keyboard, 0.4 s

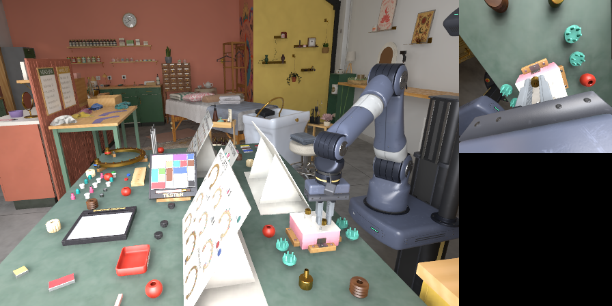R 260 446 718, 0 100 1, -100 0 -4, 16. Base. Camera 547, -1 31 95, 100 3 0

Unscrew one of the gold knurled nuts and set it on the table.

> d1 s9 e16 x16
